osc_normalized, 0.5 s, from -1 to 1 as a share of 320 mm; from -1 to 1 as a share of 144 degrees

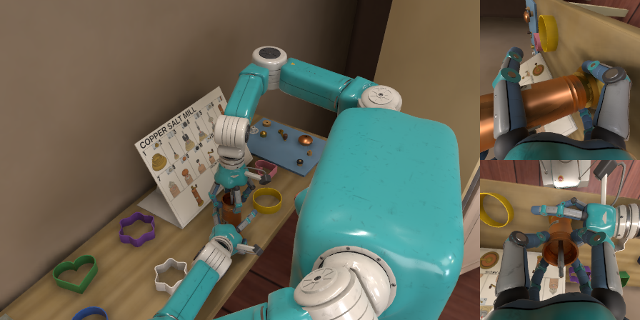R 337 -71 975, 0 0 -100, 77 64 0, 45, tips 0 -29 122, 30 0 122, 0 30 122, -29 0 122. L 337 -80 870, 12 -90 -41, -73 20 -65, 109, tips 0 50 122, 73 0 123, 0 -73 123, -51 0 123. Base. Camera 56 627 1697, 28 -74 -62, -93 -36 1

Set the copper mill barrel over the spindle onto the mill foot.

[0.000, -0.001, -0.012, 0.000, 0.000, -0.009, 0.52, 0.000, 0.000, 0.000, 0.000, 0.000, 0.000, 0.003, 0.000, 0.000, 0.000, 0.000, 0.000, 0.000, 0.000, 0.000, 0.000, 0.000, 0.000, -0.70, 0.000, 0.000, 0.000, 0.000, 0.000, 0.000, 0.000, 0.000, 0.000, 0.000, 0.000, 0.000, 0.000, 0.000, 0.000]
